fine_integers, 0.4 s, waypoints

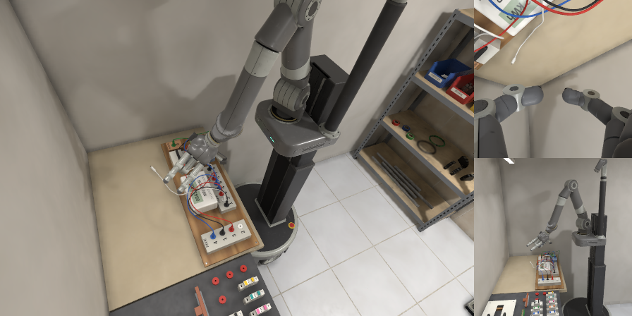R 527 52 1135, 54 -21 -82, 60 78 20, 25, tips 0 -25 158, 30 125 157, 0 23 160, -30 124 157. Base. Camera 681 671 1952, -34 -55 -76, -90 41 11
52656,5158,113454,8887,23669,-100,2462,0,-2516,15807,3034,12476,15693,0,2277,16016,-3034,12439,15733,0,0,0

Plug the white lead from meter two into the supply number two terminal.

58210,-6788,109227,15049,21513,-173,2511,0,-2531,15870,3034,12426,15725,0,2358,16067,-3034,12471,15714,-16,1,1
